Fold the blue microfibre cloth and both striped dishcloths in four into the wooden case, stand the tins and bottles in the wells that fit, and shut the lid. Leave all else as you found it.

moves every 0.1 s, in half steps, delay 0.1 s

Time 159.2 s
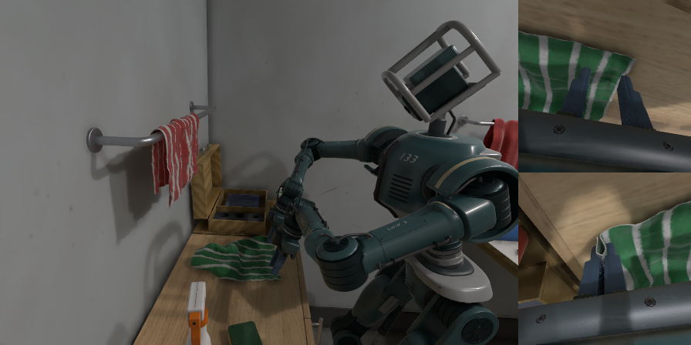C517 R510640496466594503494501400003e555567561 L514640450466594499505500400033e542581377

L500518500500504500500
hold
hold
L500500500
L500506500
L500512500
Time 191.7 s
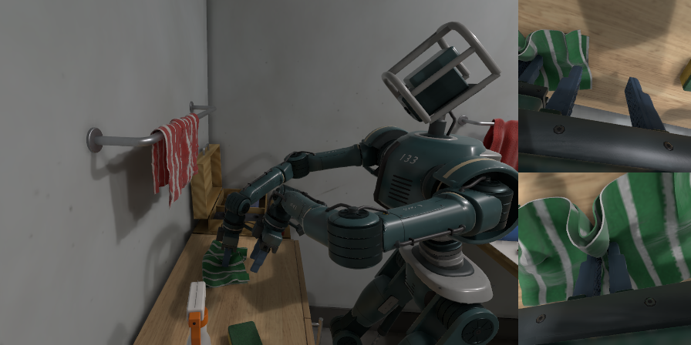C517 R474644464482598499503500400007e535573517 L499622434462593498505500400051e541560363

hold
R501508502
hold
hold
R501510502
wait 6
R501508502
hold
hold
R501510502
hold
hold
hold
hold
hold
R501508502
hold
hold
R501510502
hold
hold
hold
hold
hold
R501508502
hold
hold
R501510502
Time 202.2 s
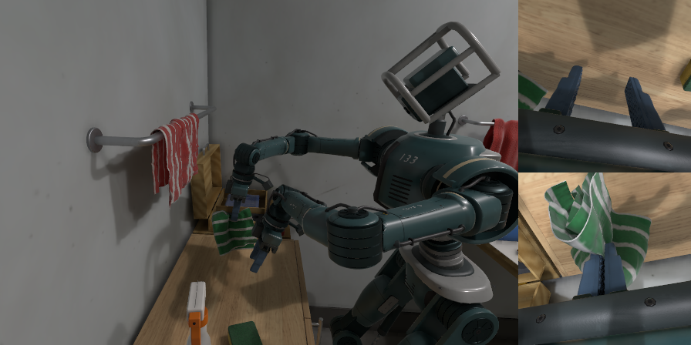C517 R481607472483598500498500400003e536555532 L499622434462593498505500400051e541560363

R499504505
R500508512
R500510516
R498510517
R498512517
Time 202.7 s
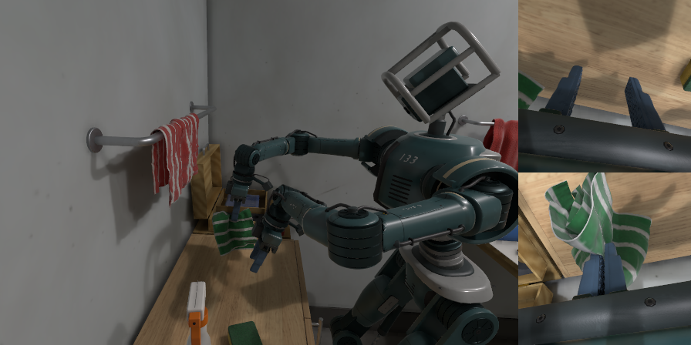C517 R481609475483598500498500400003e536556534 L499622434462593498505500400051e541560363

R499512519
R499512522e507500517
R500512523500502500500e505498516
R500512523 Le498494501
R498512524
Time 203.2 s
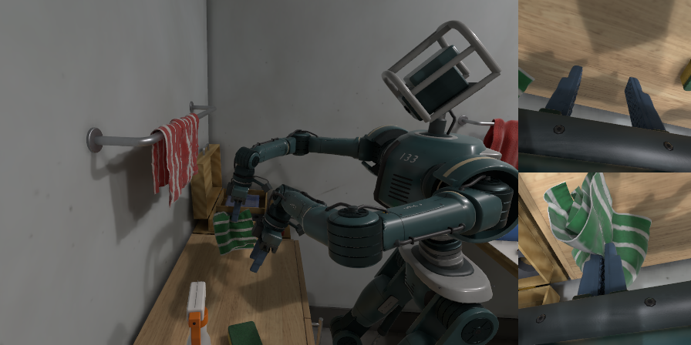C517 R480612481483598501497500400003e538557538 L499623433463593498505500400051e541559364

R499510526
R500514528
R498514529
R499514531
R500512532
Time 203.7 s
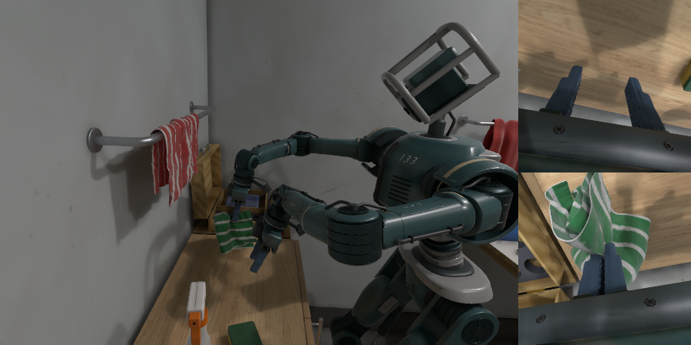C517 R480616489483598500497500400003e541558544 L499623434462593498505500400051e541558364

R502512531
R501512534
R502512536
R501510538
R501506538
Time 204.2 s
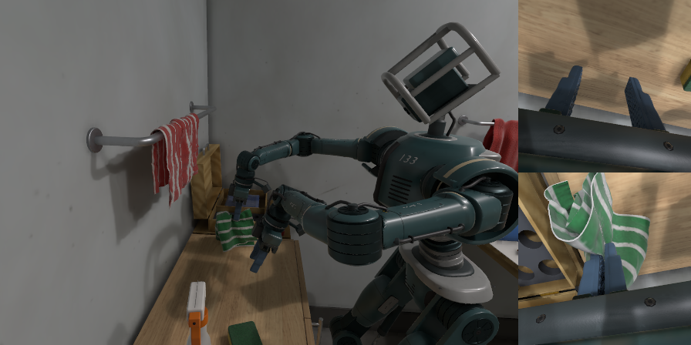C517 R481619499483598500497500400003e544560550 L499623434462593498505500400051e541558364

R500504537
R501506538
R501506541
R501504541e517496522
R501504541e516494520
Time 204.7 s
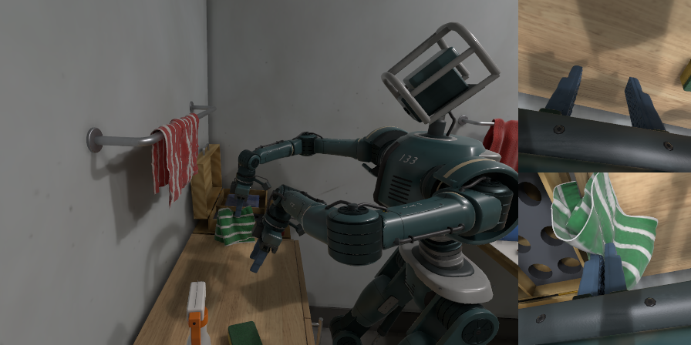C517 R481620509483598500497500400003e549560556 L499622434462593498505500400051e541558364

R501504541e515498519
R502504543e515502519
R501502541e519498521
R501502541
R500500544
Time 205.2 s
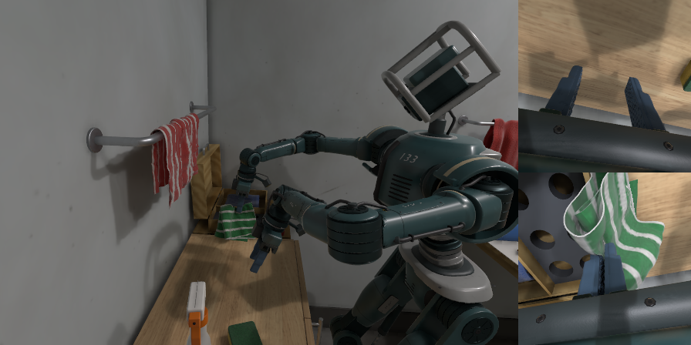C517 R481621521483598500497500400003e554560561 L499623434462593498505500400051e541558364

R501502541
R501502541
R501502541
R501502541
R500502539
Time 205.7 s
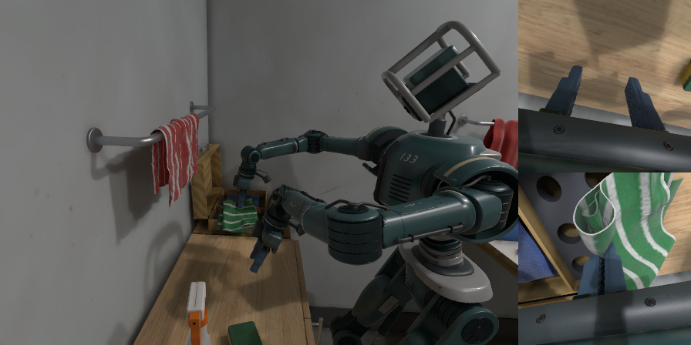C517 R482622532483599500497500400003e558560565 L499622434462593498505500400051e541558364

R500502539
R500502539
R501502538
R500500537
R499500535
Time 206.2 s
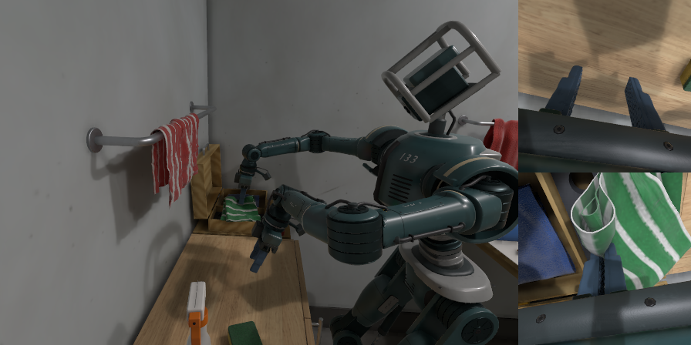C517 R482622543483598500497500400003e561560568 L499623434462593498505500400051e541558364

R501502534
R501502534
R500502532
R501500530e508492507
R501500530
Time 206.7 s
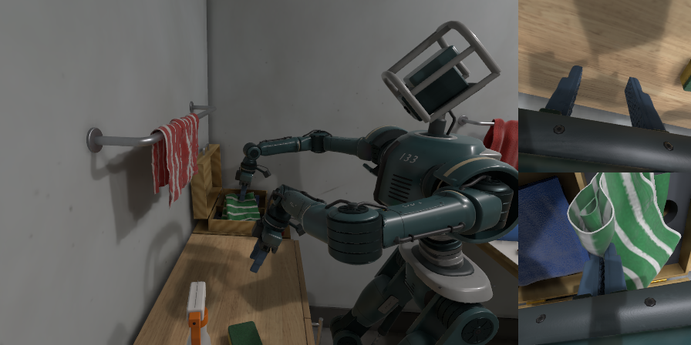C517 R482622552483599500497500400003e564560570 L499623434462593498505500400051e541558364

R501500530
R500502528
R499500526
R500500523
R501500522
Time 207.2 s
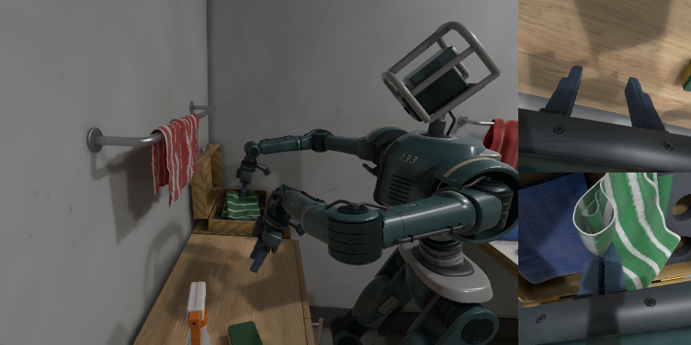C517 R482622559483599500497500400003e565560571 L499622434462593498505500400051e541558364

R501500522
R500500521
R498500517
R499500514
R501500509
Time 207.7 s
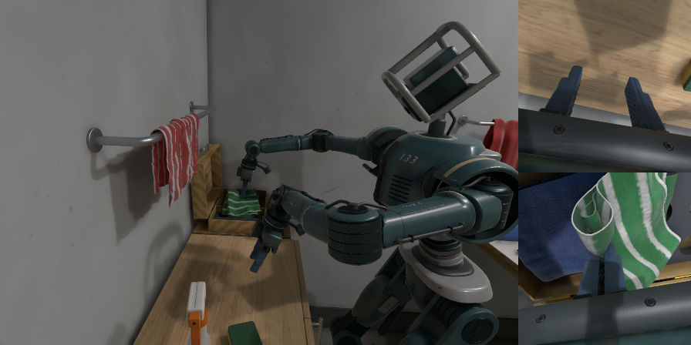C517 R482622564483599500497500400003e566560572 L499623434462593498505500400051e541558364

hold
hold
hold
R500500504
R499500510497500499500
R499500514496500500500
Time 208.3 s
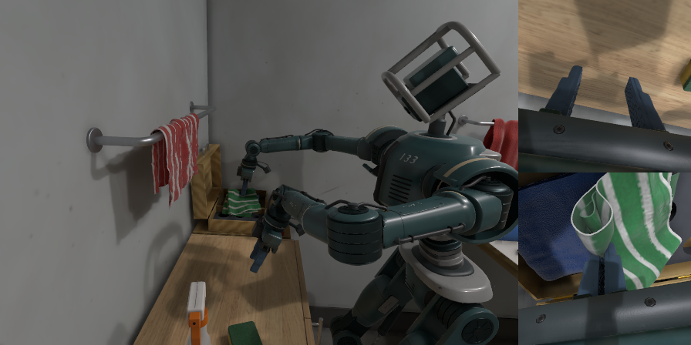C517 R483622566483599500497499400003e566560572 L499623434462593498505500400051e541558364

R499500514496498500500
R500500516496498500500
R501502518494500501500
R500502521494500501500
R501502522493498500500
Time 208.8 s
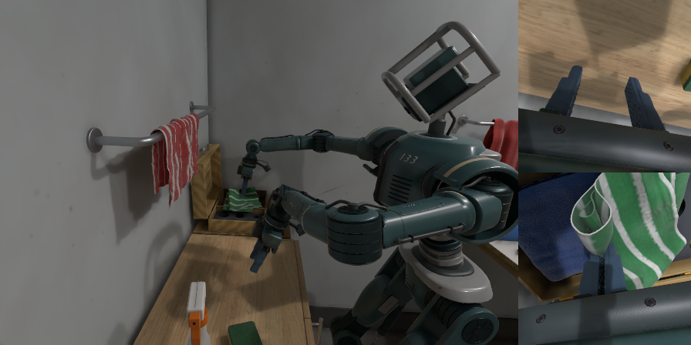C517 R483623571482598494498494400003e567561572 L499623434462593498505500400051e541558364

R500500523493498500500
R500502523494500501500
R501502525494500501500
R500504528491498501500
R499506526490498499500
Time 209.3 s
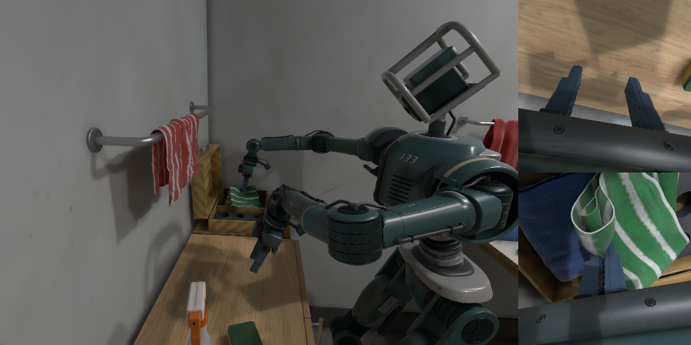C517 R483623578482598487500487401003e566562572 L499622434462593498505500400051e541558364

R500508523491498501500
R500508521493498500500
R500510516493500500500
R500512512494500501500
R501514509496500500500
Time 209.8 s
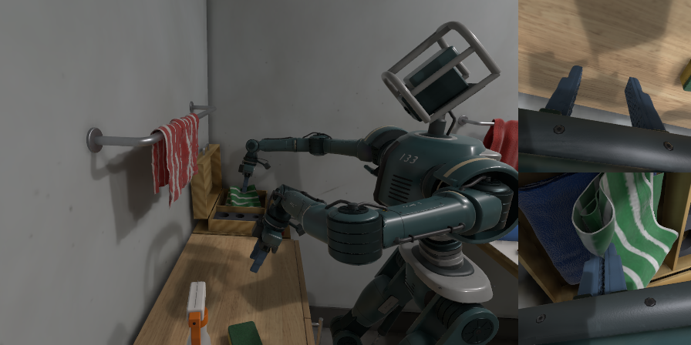C517 R483626582482596479501479402003e563564569 L499623434462593498505500400051e541558364

R500516507496500500500
R499518505
R500516504497498499500
R501512502
R500506500
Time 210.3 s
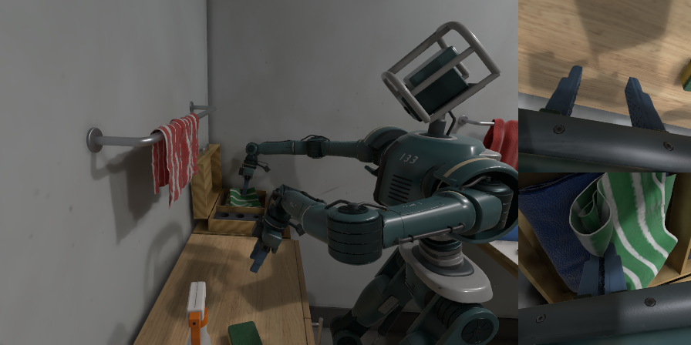C517 R483630584483596476502476403003e560566567 L499623434462593498505500400051e541558364

R500502500
hold
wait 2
R500498500500504500500
R500496500500510500500
R501494502500512500500
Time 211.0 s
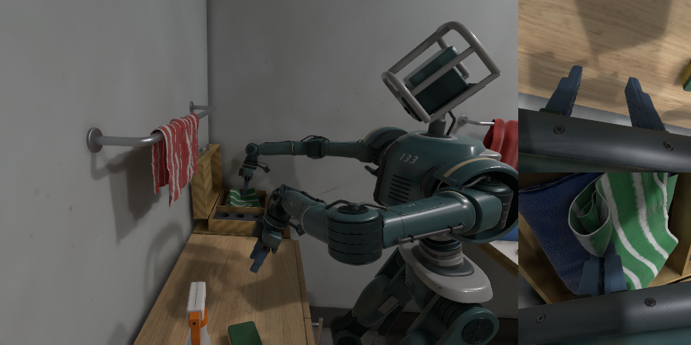C517 R483630584482596477499477403003e561566567 L499623434462593498505500400051e541558364

R501494502501514502500
R500492500503516501500
R500492500502518499500e513486511
R498494501502518499500
R499496503502520499500
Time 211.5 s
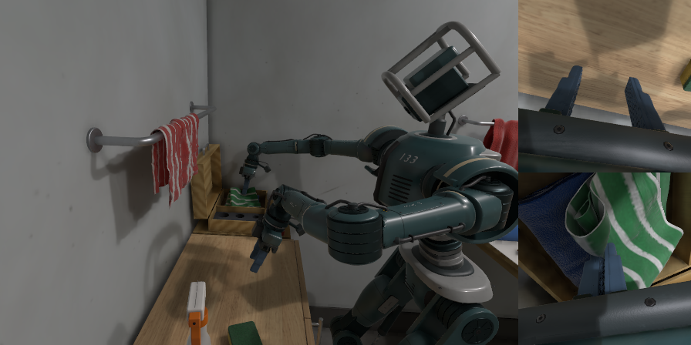C517 R483628584479596482485478404003e565564570 L499622434462593498505500400051e541558364

R501496502502520499500
R501496502502520499500
R499498503503520501500
R498500501503518501500
R500500500502516499500
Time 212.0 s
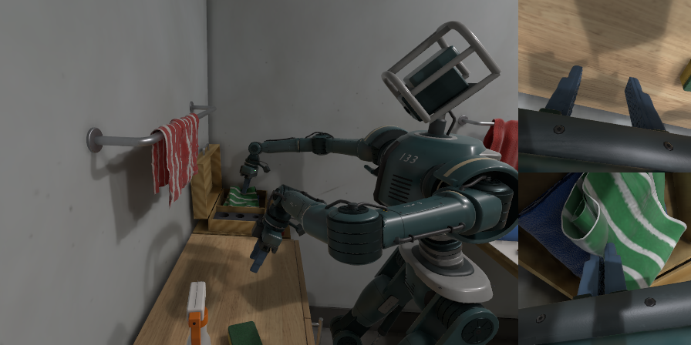C517 R483628585477596488467481408003e568563572 L499623434462593498505500400051e541558364

R500498500502516499500
R500498500502512499500
R501500502502510499500
hold
hold
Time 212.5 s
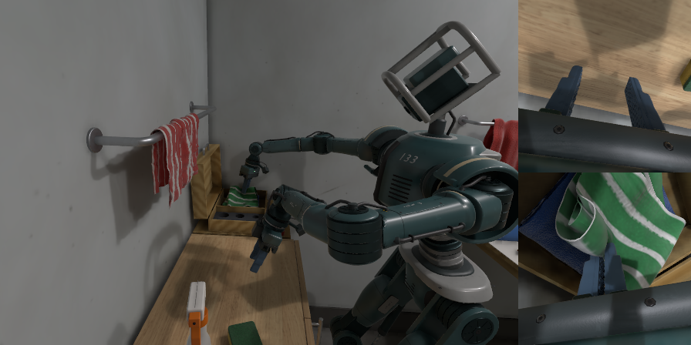C517 R483628585476597492456482412003e568562573 L499623434462593498505500400051e541558364

hold
R500488496503496498500
R501474490505490497500
R500466488507488496500
R501466486508486498500
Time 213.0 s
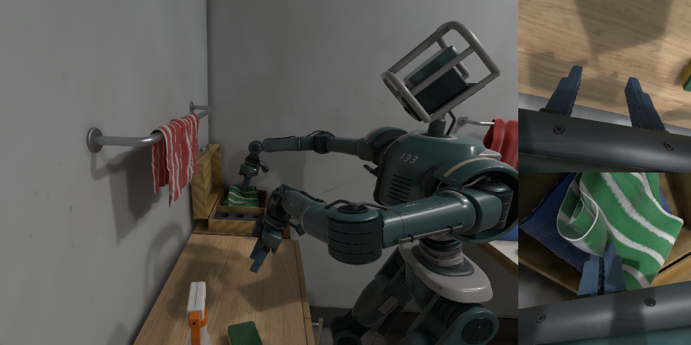C517 R483624583478597494460485409003e568561573 L499623434462593498505500400051e541558364

R500466484508482498500
R501462486510482497500
R501462486513484495500
R499464487518486494500
R499464487522488494500
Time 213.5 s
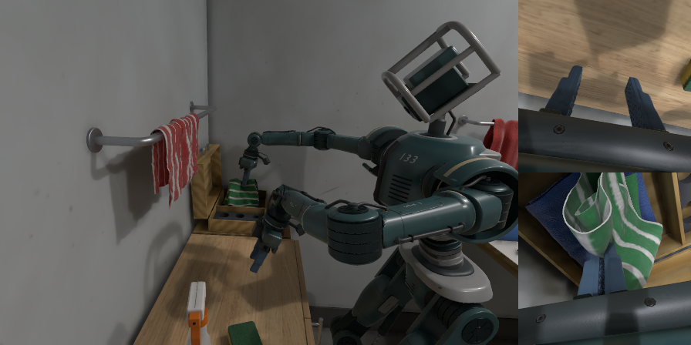C517 R483614580482598501474496403003e568557573 L499623434462593498505500400051e541558364

R500464488525488495500
R500466488526488497500e494478497 Le500502500
R498470489528488496500
R499478494528490496500
R501488497529492497500
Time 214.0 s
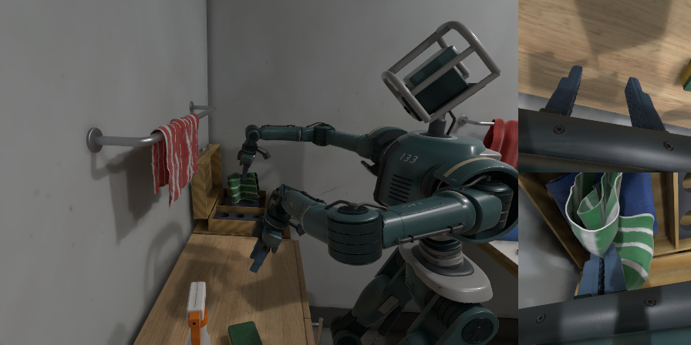C517 R483605576485596523486521403003e565552572 L499622434462593498505500400051e541558364

R500494500531494498500
R498492501532496500500
R501494502532498500500
R501494502532498500500
R499494503531498498500
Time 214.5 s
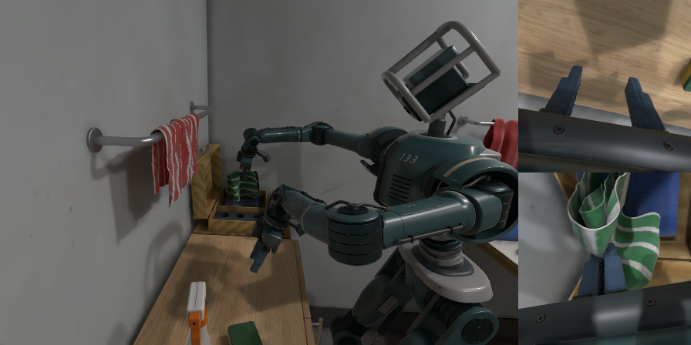C517 R483603577485586549490548413003e563552570 L499623434462593498505500400051e541558364

R500494504530500499500
R500496504528500500500
R500498504528500500500
R500500507528502500500e486500487
R499504505526502501500
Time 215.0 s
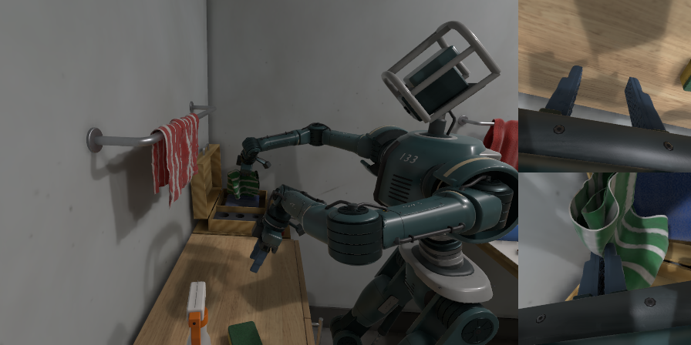C517 R483602578485569571490570429003e559552567 L499622434462593498505500400051e541558364

R499506505524502502500
R501508506522500501500
R501508506519500501500
R500506504517502502500
R499506503517502502500
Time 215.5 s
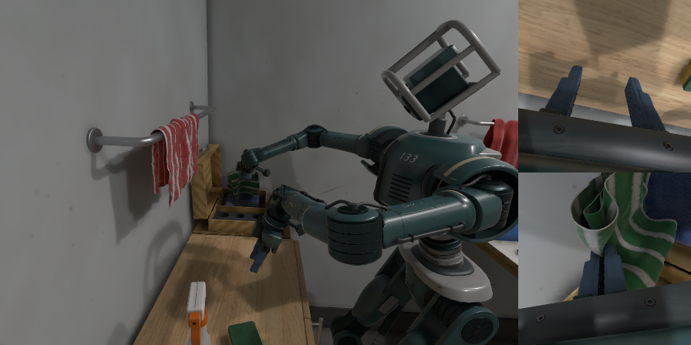C517 R483603579486553584489583445003e556555564 L499623434462593498505500400051e541558364

R499506503514500501500
hold
hold
R500500500
hold
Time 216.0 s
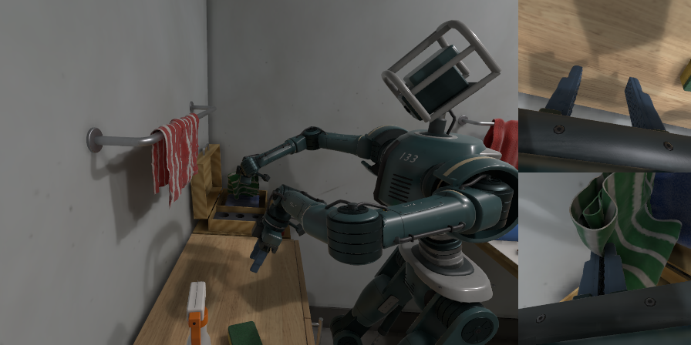C517 R483604580486546588488587452003e555556563 L499622434462593498505500400051e541558364

hold
hold
hold
hold
hold
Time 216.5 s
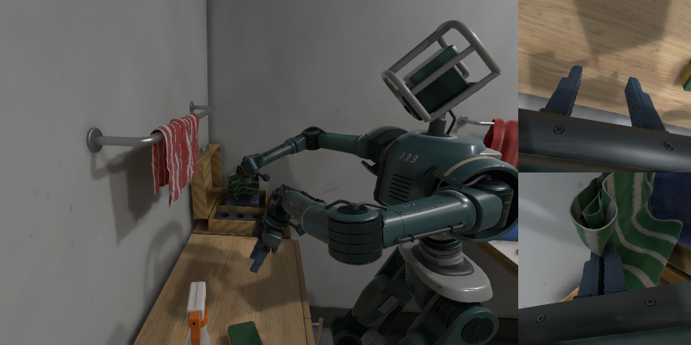C517 R483604580486546587488587452003e555556563 L499623434462593498505500400051e541558364

hold
hold
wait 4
R501500509
R500500516
R502500520
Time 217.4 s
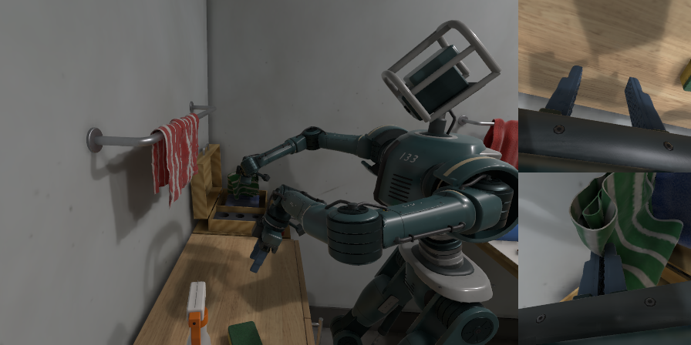C517 R483604581486546587488587452003e555556563 L499623434462593498505500400051e541558364

R500500521
R501500522
R501500522e503492505
R500500523
R500498523
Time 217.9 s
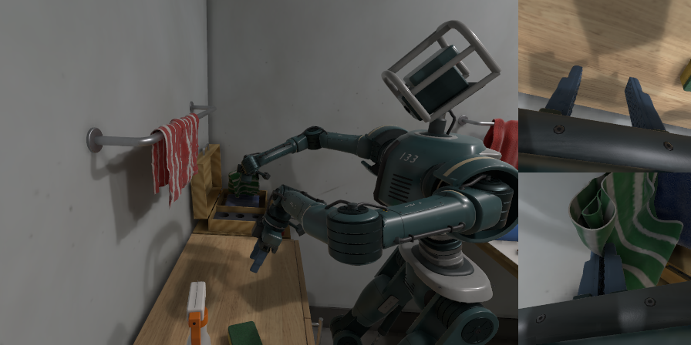C517 R483604587486546587488587452003e557555565 L499623434462593498505500400051e541559364

R501500525
R501500525
R500500523
R500500521
R500500521
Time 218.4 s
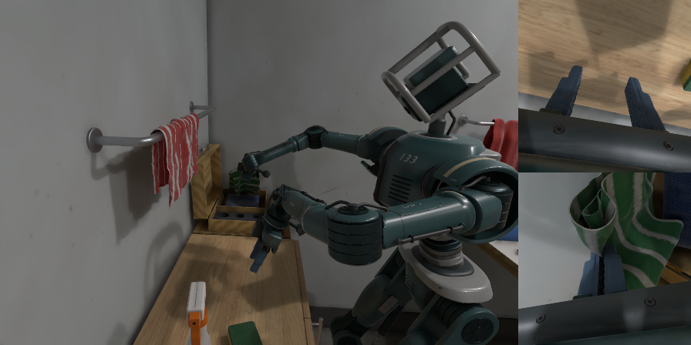C517 R483604593486546587488587452003e559555567 L499622434462593498505500400051e541558364

R500500521500502500500
R500500516
R501500513
R500502512
R502506511
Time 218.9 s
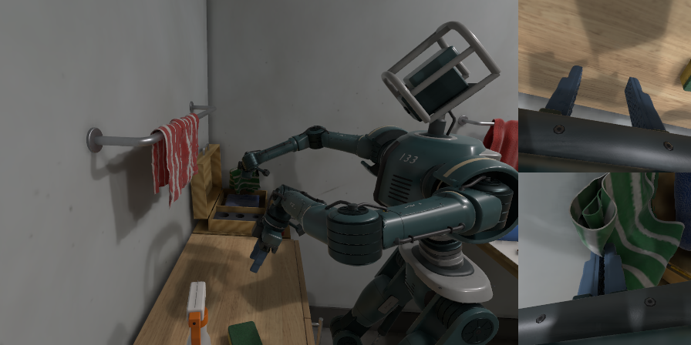C517 R483604598486546588488587452003e560555567 L499623434462593498505500400051e541558364

R500518507
R500528507
R499530503
R501528497
R501526490
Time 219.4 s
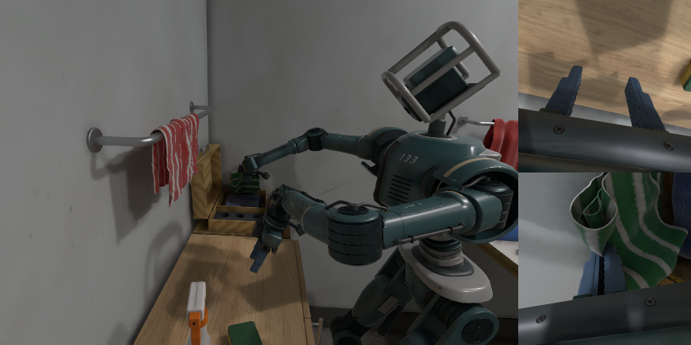C517 R483610600486546588488587452003e559558567 L499623434462593498505500400051e541558364

R499522482
R499518475
R499516470
R500516472
R501514474e490502490
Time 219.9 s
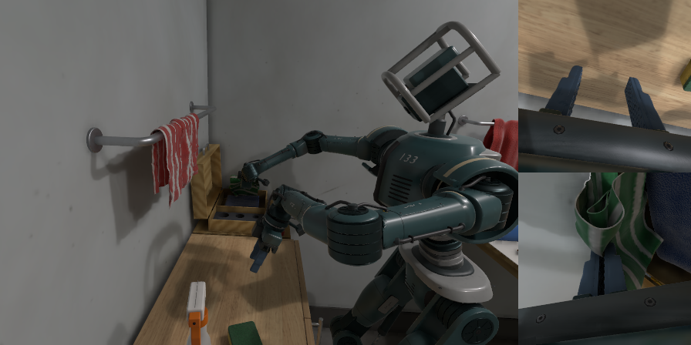C517 R483616594486546588488587452003e557561564 L499623434462593498505500400051e541558364

R500512472e486500487
R498510473
R499512475
R501512474
R500510472
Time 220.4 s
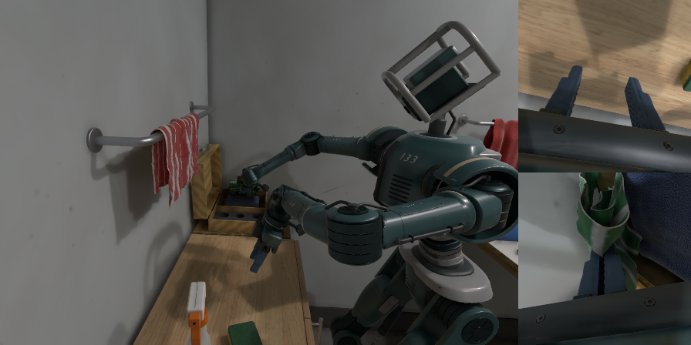C517 R483619587486546588488587452003e554562561 L499623434462593498505500400051e541558364

R499506475
R499506475
R499508475
R500508477
R500506479
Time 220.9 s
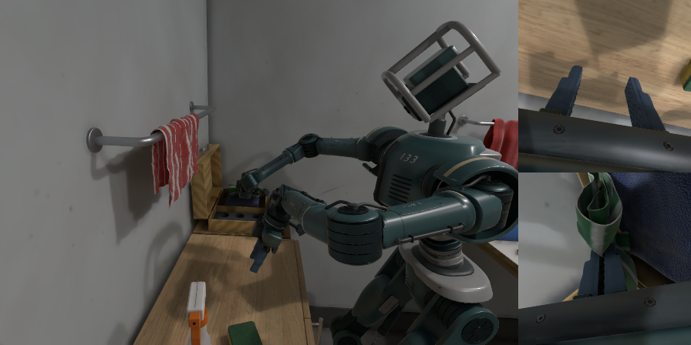C517 R483621580486546588488587452003e552563559 L499623434462593498505500400051e541558364

R499506478
R500506479
R501504481
R501504481
R499504482
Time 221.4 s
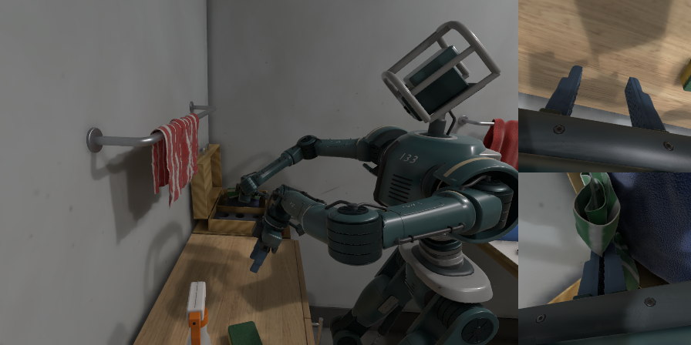C517 R483623574486546588488587452003e550564557 L499623434462593498505500400051e541558364

R500504484
R499504487
R499504487
R499502487
R500502488
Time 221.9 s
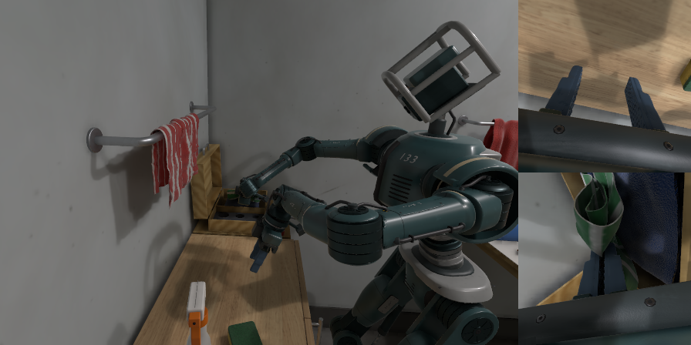C517 R483624570486546588488587452003e549565555 L499623434462593498505500400051e541558364

hold
R499500498
hold
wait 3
R500500500500500500510
R500500500500500500506
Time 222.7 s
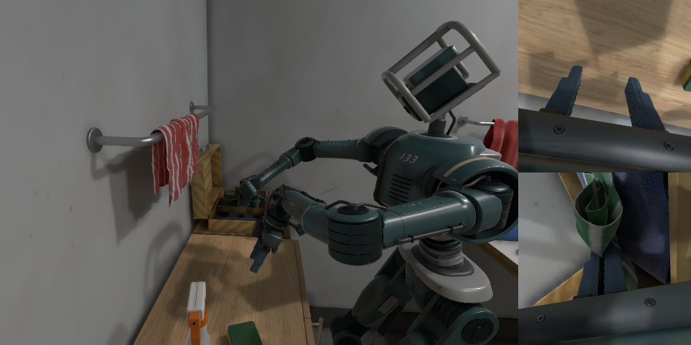C517 R483624569486546588488587452004e548565554 L499623434462593498505500400051e541558364

hold
hold
hold
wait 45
R500500500500500500508
R500498500
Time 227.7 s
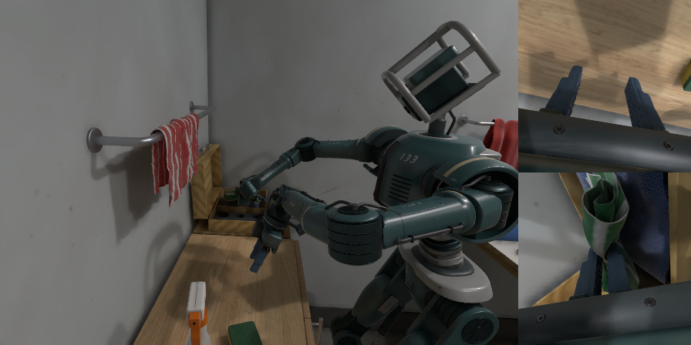C517 R483624569486546588488587452010e548565554 L499623434462593498505500400051e541558364

R501496497500500500512
R501494495e496490498
R503492489
R502490483
R503488477
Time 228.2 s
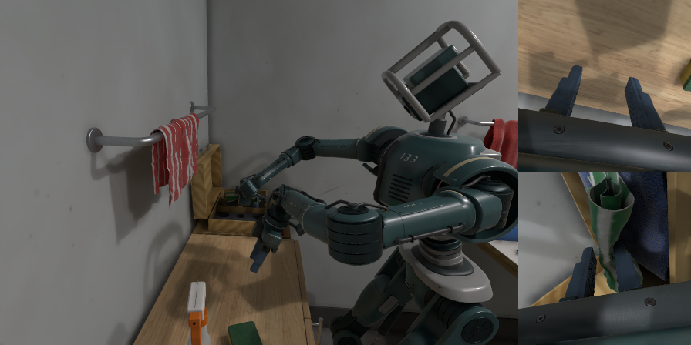C517 R483622566486546588488587452022e548564554 L499623434462593498505500400051e541558364

R504486475
R505484472500500500503
R505482469
R506480466
R507476464
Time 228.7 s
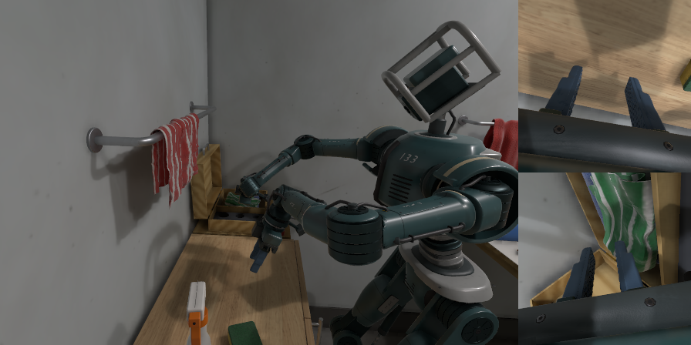C517 R484618558486546587488587452025e546562552 L499623434462593498505500400051e541558364

R506474459496500500503
R509472456487498505500
R510472450479496508500
R512474449475496510500e508482514
R511474447475496510504e506482510
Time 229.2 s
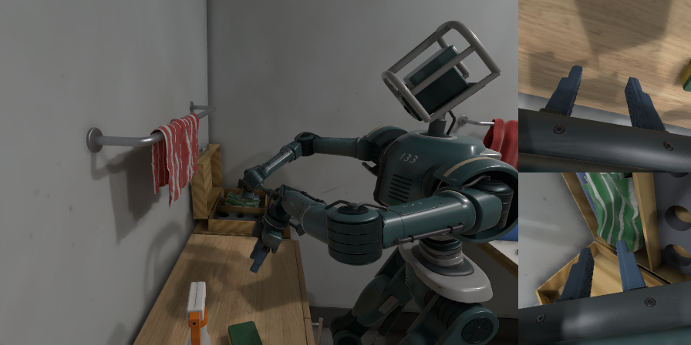C517 R487610545481557580485579440028e547559554 L499623434462593498505500400051e541558364

R510474446475496510500e505482509
R511476447475496510500e504486507
R511478447475496510500e507494508 Le500502500
R510476446477494509504
R512478445481490504500
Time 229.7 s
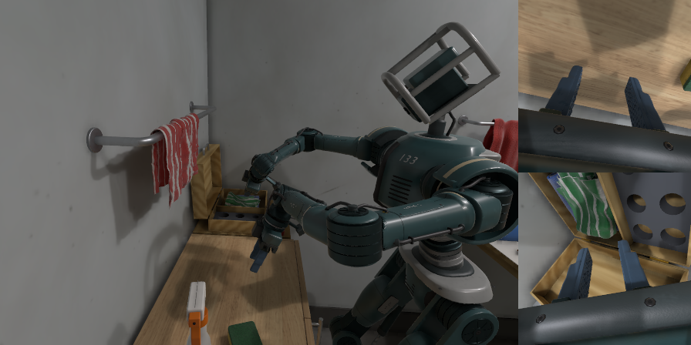C517 R489603530472571564481561423036e548556556 L499622434462593498505500400051e541559364

R512478445485486502500
R510476446485484502500
R512478445485482502503
R511478443485482502500
R511480443487482501500e496488493
